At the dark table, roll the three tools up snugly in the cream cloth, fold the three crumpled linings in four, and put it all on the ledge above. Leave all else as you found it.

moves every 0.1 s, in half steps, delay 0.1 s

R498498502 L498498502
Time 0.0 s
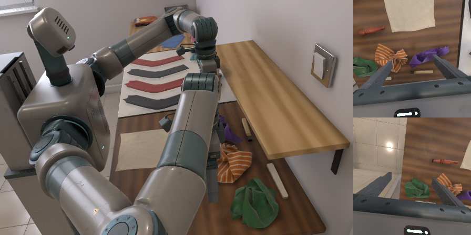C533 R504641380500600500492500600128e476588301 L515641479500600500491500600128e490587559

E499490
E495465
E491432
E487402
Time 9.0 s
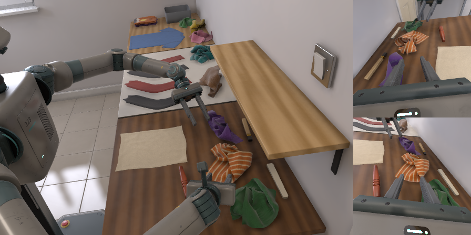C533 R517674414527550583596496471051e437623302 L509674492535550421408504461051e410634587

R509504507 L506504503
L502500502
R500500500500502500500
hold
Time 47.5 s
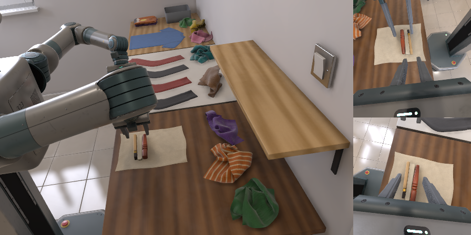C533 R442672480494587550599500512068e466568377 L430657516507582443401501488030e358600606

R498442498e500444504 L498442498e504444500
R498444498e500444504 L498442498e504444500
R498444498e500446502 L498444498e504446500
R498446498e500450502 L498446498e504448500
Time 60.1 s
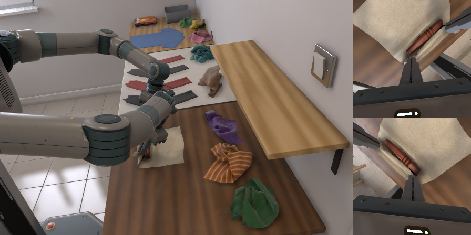C533 R446682461457589516550538422002e449595374 L443682499460589477465462415002e407604570

hold
R500498498500500504500 L500498498500500504500
R502498498499500510500 L502498498499500510500
R506498499499500516500 L504498498499500516500
R510500499498500520500 L508498501498500520500
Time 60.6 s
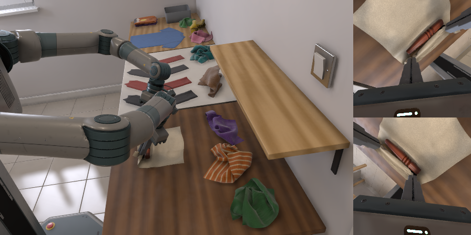C533 R446682461455588516549539422002e449595374 L443682500458588477465461415002e407604569

R514500499498500526500 L512498501498500526500
R516500497497500532500 L516498501497500532500
R516500497497500536500 L516498501499500534500
R516500497497500536500 L516498501499500534500
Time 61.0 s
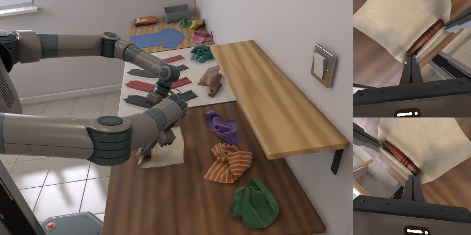C533 R448682461443581515543544422002e448600380 L445682500447581475471455415002e412606563

R514500497497500532500 L514498499499502532500
R512498497497500528500 L512496499497502528500
R508498497498500522500 L508496499498502522500
R504498496499500516500 L506496499499500516500e525506450
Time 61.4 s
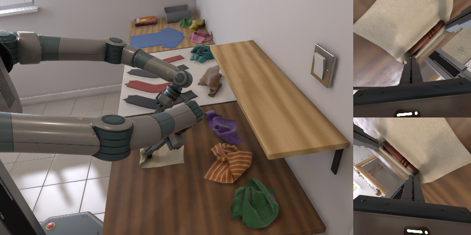C533 R451682461429569514534551421002e445607392 L448682500432569474480449416002e419609551

hold
hold
hold
hold
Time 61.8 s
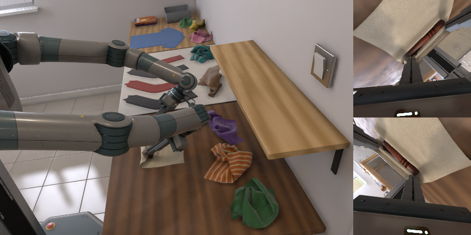C533 R452682462424564514530553420002e443609399 L449682500428564474484447417002e422610546

L498498500
hold
R500498498500500500515 L502498500500500500515
R506498499500498498500 L510500503500500498500
R518496498501498492519 L522498506501500492514
R532492497502500482500 L535492507501500484500
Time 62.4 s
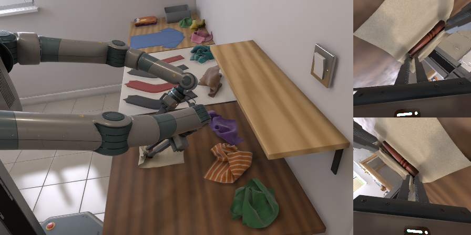C533 R453682461424564513530552420017e443609400 L449682500428564474484447416017e422610546

R545486496504498474505 L547488508502502474505
R553484495507496468500 L551484509501506468500
R549486494511488469500 L547486508497512468500
R539492495514478475500 L538490505490522473500
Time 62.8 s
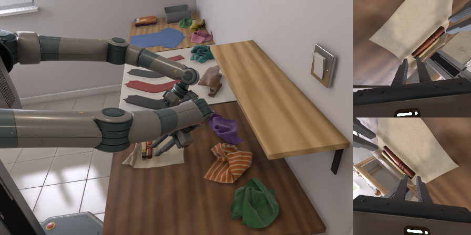C533 R460681461432572514537550422026e445605398 L456681502435572475477450416027e423607547

R530496497518470480500 L530496503486530479500
R524498498520466484500 L524498500484534480500
R522496498522466484503 L522498500482536480500
R520496498521464486500 L520496500482536480500
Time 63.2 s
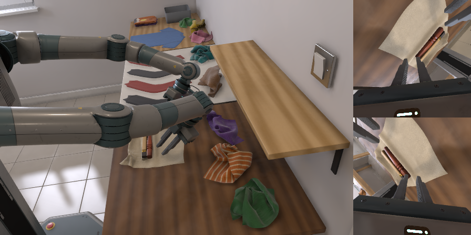C533 R466680461440579511554551433026e446601398 L462680503442579478459449424027e424604547

R518496500521464486500 L518496500482536482503
R516498499521464486500 L518498500482536482500
R516498497521464486500 L518498500482536482500
R516498497521464486500 L518498500482536482500
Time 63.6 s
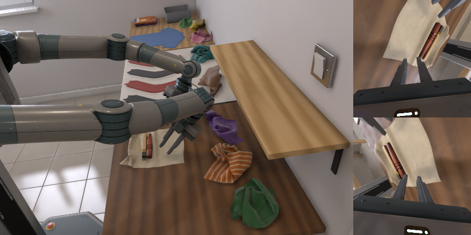C533 R470680461444582509570553452029e446600400 L466680503447583481439447441030e424603546

R516498495522464484500 L516498499482536482500
R514498497522464484500 L514498499482536482500
R512500497522464484500 L512500501482536482500
R510498499521464486500 L512498499482536482500
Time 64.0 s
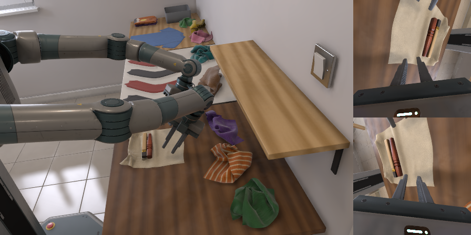C533 R473680461449586509582551474029e446599399 L469680504452586482424449460030e424602546

R510498499521464486503 L512500499482536482503
R510498499521464486500 L512500499482536482500
R510500497521464486500 L510500499482536482500
R510500497523464486500 L508498499482536482500
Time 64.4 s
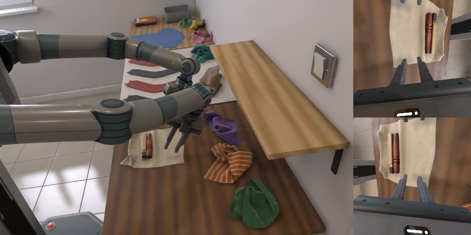C533 R475680461454589509589546498032e447598397 L472681504457588483413454483033e424602548

R508500497523464486500 L508498499482536482500
R506498499521464486500 L508500501484536482500
R506500499521464486500 L506500501482534482500
R506500499521464486500 L506500499482536482500
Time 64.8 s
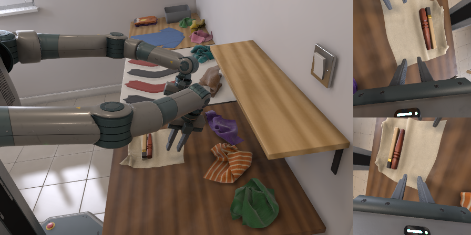C533 R477681461459591512590538522032e447598393 L473681504462591482408462506033e422602550

R504500498521464486503 L504500498482536482500
R504500496521464486500 L504500498482536480500
R504502496521466486500 L504500498482536482503
R502502498521464486500 L502502498482536482500
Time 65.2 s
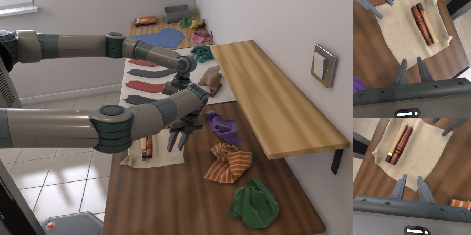C533 R478681461464592515586527544035e448598388 L474681504467592479408474528033e420603553

R502502498521464486500e498502476 L502502498482536482500
R500502498521464486500 L500502498482536482500
R500502500521466486500 L500502498484532482500
R500502498519470488500 L500502498485530485500
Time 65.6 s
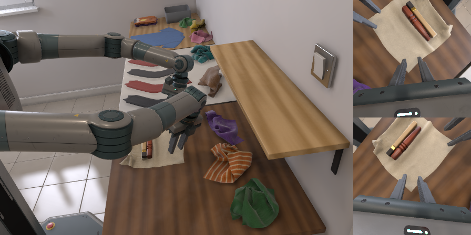C533 R479682461468593519576514563035e448599384 L475682504472593476414487549036e418604556

R498502498515476489500 L498502500487524489500
R498500498513482493500 L498500498491518491500
R498500498509488495500 L498500498493512493500
hold
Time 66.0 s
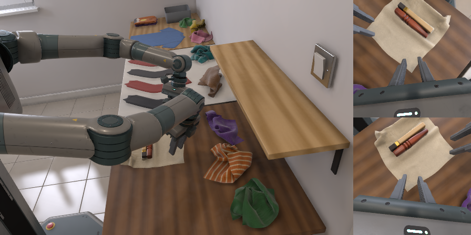C533 R479683461471593523566502575035e448600380 L475683504475593472421497562036e416605558

L498498498498504498500
hold
hold
hold
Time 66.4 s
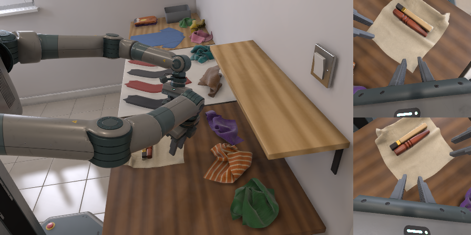C533 R479683461471593524564500577035e448600379 L475683504476593471424500564036e415606559

hold
hold
L496496498
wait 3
R494496497500504500500 L496496498502496500500
R490494497498508500500 L492492499502490500500
R486490497496516498500 L486490499504484500500e493492513
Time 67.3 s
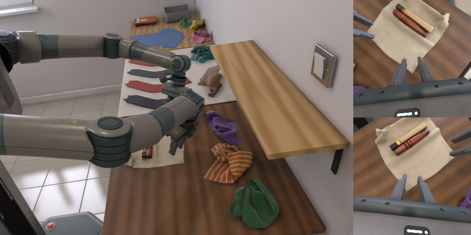C533 R479683461471593524565500576035e448600379 L475683504476593472423500564036e415605559

R482488498496524498503 L482488498504478498500
R476486498494530497500 L476486498506470499500
R472484497494536497500 L472484497506466499500
R470482497494540497500 L470484499508462499500
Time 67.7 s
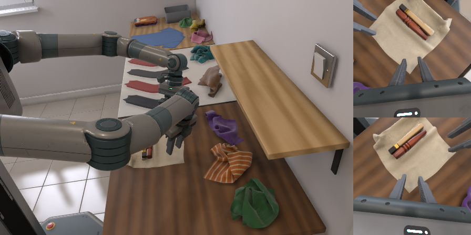C533 R477682461475594525573501568038e448598374 L473681504479594471417498555036e412604563

R468484495494542497500 L468484499508460499503
R466486497492542499500 L468486499508460499500
R466486497492542499500 L468486499508460499500
R466486497492542499500 L466488497508460499500
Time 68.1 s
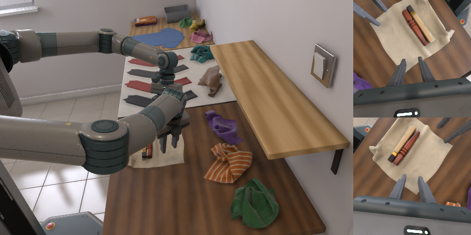C533 R472679461483595526587502550038e449595368 L468679504487595472406497535039e407602570

R466488497492542497500 L466488499508460499500
R466490497492542497500 L466490497508460499500
R466490497492542497500e503474494 L466490497508460499500
R466492497492542497500e504474502 L466492497508460499500
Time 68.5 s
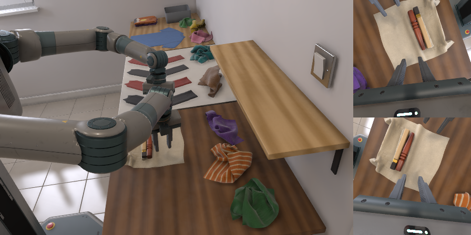C533 R467678461490596525596503528038e449591365 L463677504494596474401497513039e402601575

R464494497492542497500 L466492497508460499500
R464494499492542497500 L464494497508460499500
R462494497492542497500 L464494497508460499500
R462496497492542497500 L464496495508460499500
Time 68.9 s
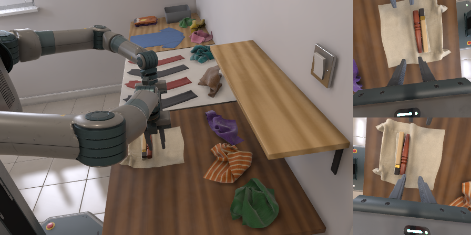C533 R461677461498598522600502504038e450587365 L458677504500598478401498490039e398600579

R462496497494542497503 L464496495508460499503
R464498497496542498500 L464496495504460496500e483500513
R462498497500544498500 L462498495500460496500e479502514
R462500497502544498500 L462500495498460496500e474502518
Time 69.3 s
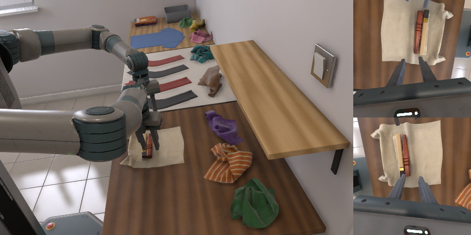C533 R456676460503598518599500483041e450585367 L453676504505598483405499470042e395601581

R460502496504544496500 L460502494496458496500
R462502497504542496500 L462502495496458496500
R460504498504542496500 L460502494494458495500
R460504498504542496500 L462504495496460496500
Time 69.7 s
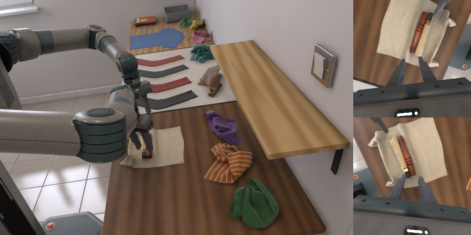C533 R450677460510598518591499459041e450587367 L447677503511598484414501449042e391601584

R458506498504542496500 L460506494496460496500
R458508498505542494500 L460506494496460496500
R458510498505544494500e499530516 L458508494494458495500
R458510498505544494500e498530522 L458510494495458493500
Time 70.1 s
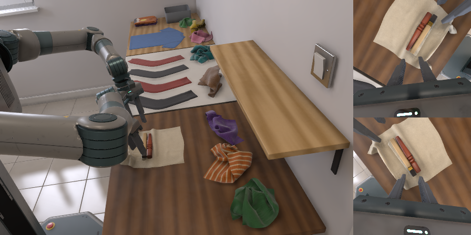C533 R444678460516597517579498439041e449591368 L441678502517597485428502431042e386604586

R458510498504544496503 L458512494497458494500
R456512496504542496500 L458512496496460496500
R456514496504542496500 L458512494496460496500
R456514496505542494500 L456514494496460496500
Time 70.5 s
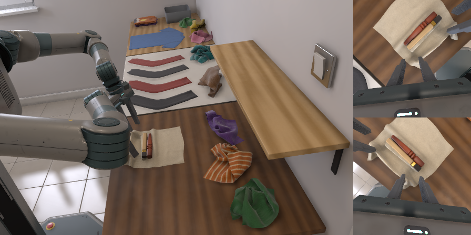C533 R437680460523596514559498419044e449597372 L433680502525596488449502414042e382608587

R456516498505542494500 L456514494496460496503e486528497
R460514498504538496500 L460514494496462496500e488526495
R466512499504534496500 L466512495496468496500
R472510497504526498500 L472510496498474496500
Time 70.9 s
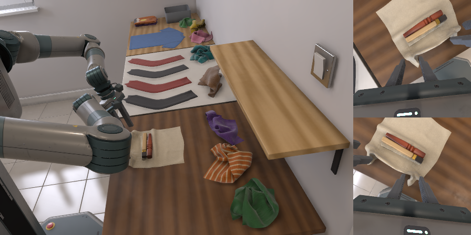C533 R430683460529595511539499408044e447605377 L427682501529595491470501405045e379613587

R478508498502518498500 L478508496498482498500
R486504497502512498500
R492500497500506498500 L492500497500494500500
R496500498
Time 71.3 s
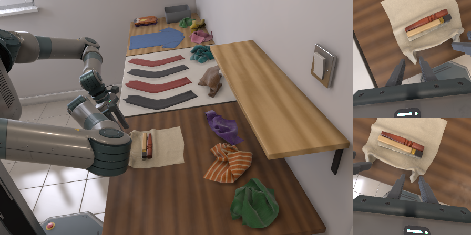C533 R426684460531595509527500404044e445609380 L423684501532595494482500402045e378616586

L498498498
hold
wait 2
R500502498 L500502498
R502506498 L500506498
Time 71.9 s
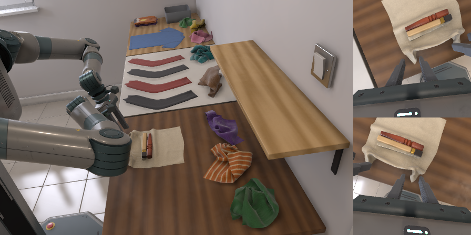C533 R426684460532594508526500403044e445610381 L423684501532595495483500401045e378616586

R504512496 L502514496
R505518494 L502518496
R505520494 L503522494
R507520495 L503522494500502498500
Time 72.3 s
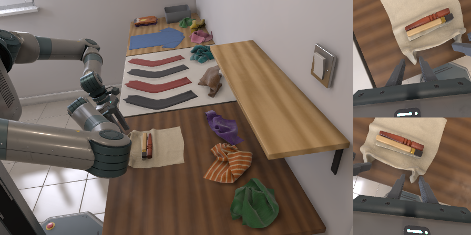C533 R427686460532594508526500403044e445611380 L423686501532595495483500401045e378617585

R506518497 L502518496
R504514496e501502494 L502512498
L500506498500500500500
hold
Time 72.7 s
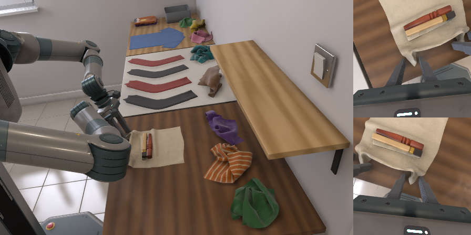C533 R428690459532595508526500403044e444613379 L424690500532594494482500402045e377619585

hold
hold
R498498498500500500460 L498498498500500500460
R498498498500500500460 L498498498500500500460
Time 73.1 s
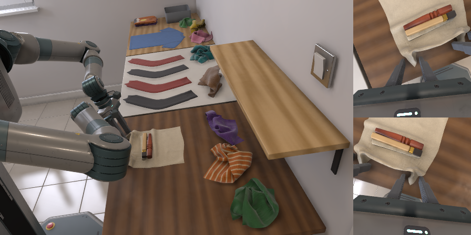C533 R428690459532594508526500403044e444612379 L424690500532595494482500402045e377620584

R500498498500500500460 L500498498500500500461
R500498498500500500486
hold
L498498498
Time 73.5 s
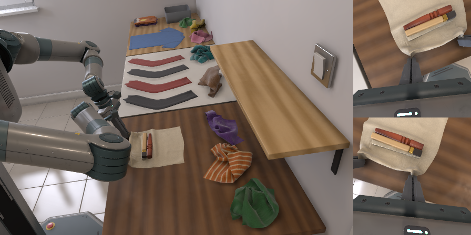C533 R428690459532595508526500403002e444612379 L424690500532595494482500402002e377620584

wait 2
R498496496502496502500 L498496500500504502500
R499492494502492504500 L498492502500508504500
R499486490501484506500 L500486504499512506500
R499482488501478510500 L499480506499518508500
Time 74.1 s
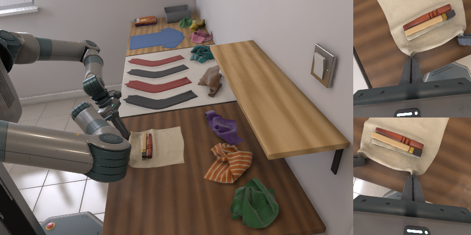C533 R428689458530595509529501404002e445612378 L424690500531595493480499402002e377619585

R501476486501472512500 L499476508497522512500
R501472484503466516500 L499474510497528516500
R503470484502464518500 L501472510496530518500
R503472484502464520500e509448447 L501470508494530520500e511452513
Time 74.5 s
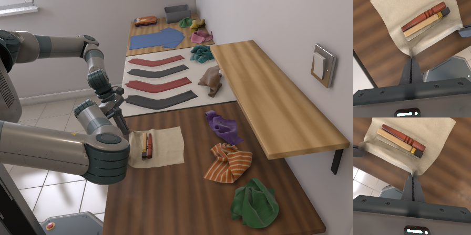C533 R428686456521597514543504410002e446606371 L424686502523597488467496406002e377614587

R509470487504466524500 L507468509494528524500
R513470489505470529500 L511468509492526527500
R521468492505472531500 L519466510491524529500
R527468490505474533500 L525466510491524531500
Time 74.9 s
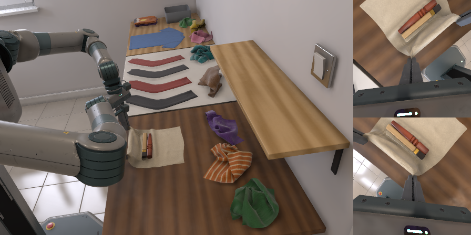C533 R430681455504598519559513420002e447599363 L426681503507598482454487412002e379606589

R533470493505474533500 L531468509491524531500
R537474493505474533500 L533474509491522533500
R539482495505478535500 L535482509493520534500
R541488496503482536500 L537488509493516535500
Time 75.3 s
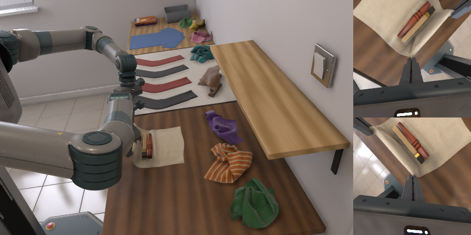C533 R435677455483596521566527430002e447595357 L431677504487596476446473420003e385603587

R543496496501490538500 L541494508495510538500
R547502496496494540500 L545500508496506540500
R551508497494498542500 L547504508498502542500
R553510497494498542500 L549510508500500542500
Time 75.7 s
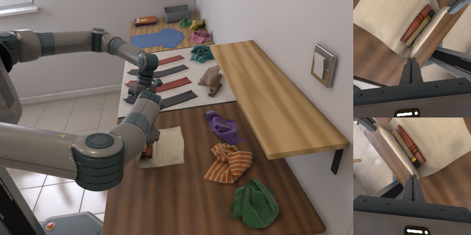C533 R443676455462590521563542435002e447597360 L438676505466590472449458425002e395604580

R548512498495500538500 L547512508501500538500
R542514498495500534500 L543512508501500534500
R535514495496500526500 L534512507502502526500
R525512494496500520500 L526510504502502520500
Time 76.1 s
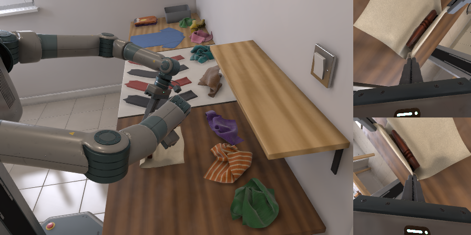C533 R451678456443580519553553434002e447603370 L446678506447580471459446426002e407607568

R515506493
R505502492497500506500
hold
hold
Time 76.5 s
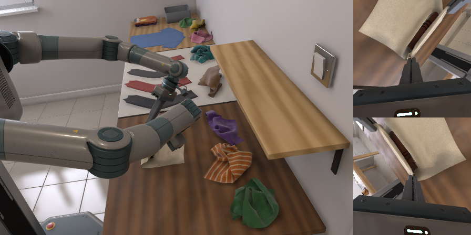C533 R454679456438576519549557434002e446606376 L449679506442576471462443427002e413609561

hold
R503502494 L502502504504500502500
R507504495496500502500 L506502505
R512506495496500504500 L512504505504500504500
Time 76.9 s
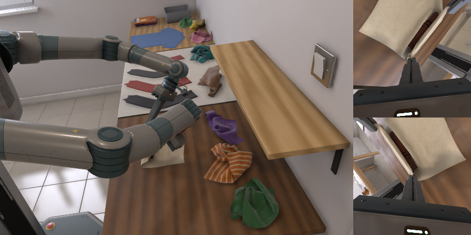C533 R454679457438576519549557434002e446606377 L450679506442576471463443427002e413609561

R516510495496498504500 L516506505504500504500
R520514496496498504500 L522512506505500507500
R524516496493498505500 L526516504505500509500
R524520498 L526520504505500509500
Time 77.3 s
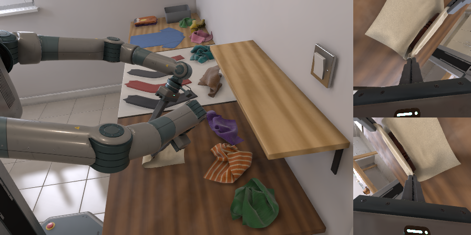C533 R457681457436575518548557434002e446607381 L453680506440574471464443426002e415609557

R522522498 L524522504
R516522497 L518522504504500504500
R512522497 L512522501
R508518497 L508520501
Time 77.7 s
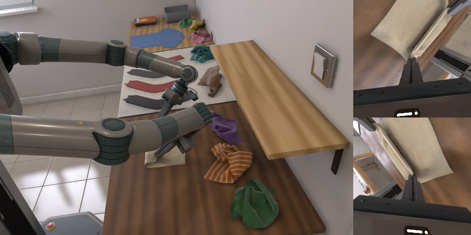C533 R461684458435574517548557433002e445608390 L457684507437572471467442426002e420611549

R504516496 L504516500504500502500
R500510496
hold
hold
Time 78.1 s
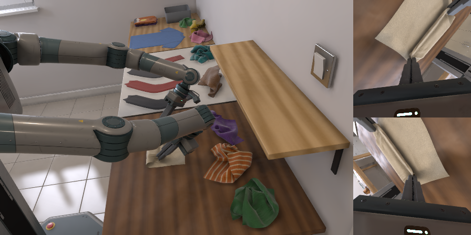C533 R463687458435574517548557433002e444610394 L459686506437572472467442425002e422612545

L496500502
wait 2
R497500494500500500510 L496500502502500500510
R497500494500500500507 L498500502502500500507
R497500494 L498500502
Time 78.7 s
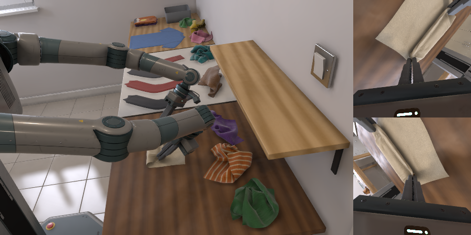C533 R463687458435574517548557433011e444610394 L459687507437572472467442425013e422612545

R498500496498500500505 L498500500500500500505
L498500500
L498500500
R496498496500500500500
